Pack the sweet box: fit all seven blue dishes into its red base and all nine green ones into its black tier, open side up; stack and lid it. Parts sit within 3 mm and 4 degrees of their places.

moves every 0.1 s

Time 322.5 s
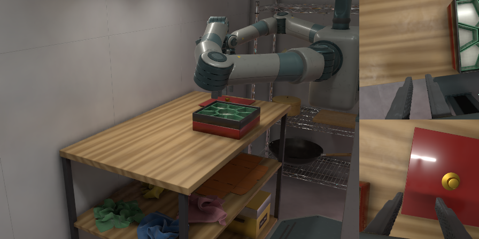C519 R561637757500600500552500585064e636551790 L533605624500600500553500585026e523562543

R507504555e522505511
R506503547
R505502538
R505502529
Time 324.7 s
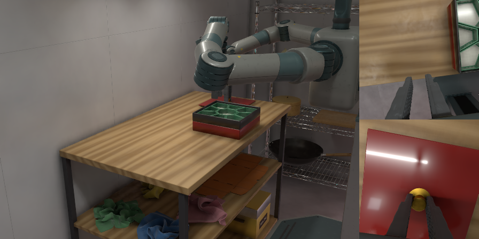C519 R563654776500600500552500585026e643562794 L533605624500600500553500585026e523562543

R501500500
R501499500
R501497500
R501490500
R501480500e500487499
R501467499
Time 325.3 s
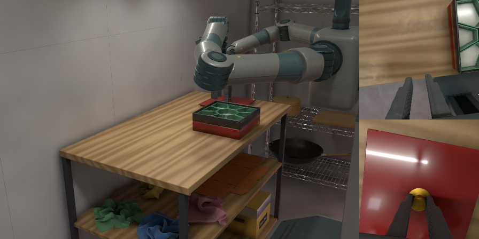C519 R563652777500600500552500586026e643560794 L533605624500600500553500585026e523562543

R501460499
R501468499
hold
R501493500
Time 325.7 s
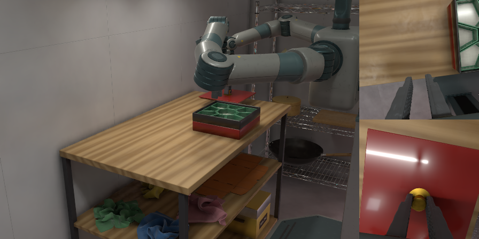C519 R563642776500600500552500586026e644555794 L533605624500600500553500585026e523562543

hold
hold
hold
R501488500
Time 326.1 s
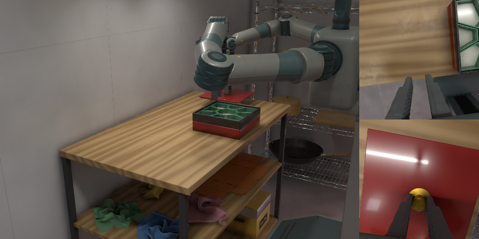C519 R563642776500600500552500585026e644555794 L533605624500600500553500585026e523562543

R501478498
R500466492
R500461482
R497463466
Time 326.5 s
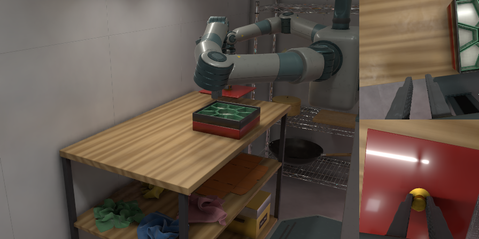C519 R563634774500600500552500585026e645550794 L533605624500600500553500585026e523562543

R496470451
R494481439e475485486
R494489434e469489483
R494495432e465490480
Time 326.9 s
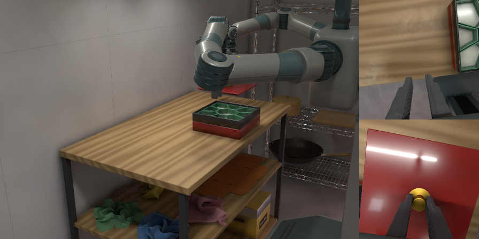C519 R560626757500600501552499585026e638545790 L533605624500600500553500585026e523562543

R494497432e465492479
R494498432499499500500e462494476
R494498432e461496474
R494498432e460495471
